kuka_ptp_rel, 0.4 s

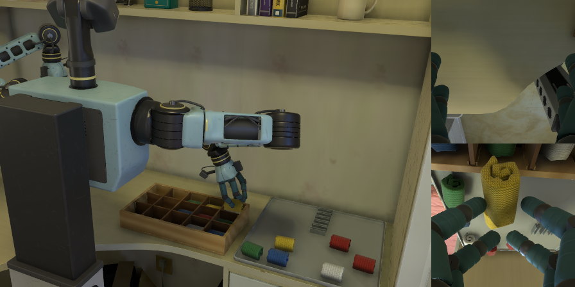R joints 85 62 -111 125 60 -93 62, 373 -309 141, 5 -43 -90, 99 10 1, 31, tips 19 -23 130, 19 24 131, -19 11 127, -19 -11 127. L joints 131 91 -99 130 -69 114 -46, 311 341 394, 0 0 -100, 0 -100 0, 112, tips 19 66 131, 19 -66 131, -19 -66 131, -19 66 131. Torso joints 762. Base. Camera -772 -703 808, 86 36 -37, 40 -92 3

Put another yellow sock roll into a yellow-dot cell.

R: PTP_REL {A1 -4.89, A2 -16.08, A3 4.19, A4 1.17, A5 5.45, A6 -6.80, A7 18.78}
R: GRIP(16.0)
L: PTP_REL {A1 -0.01, A2 0.06, A3 -0.01, A4 0.07, A5 -0.02, A6 -0.01, A7 0.01}
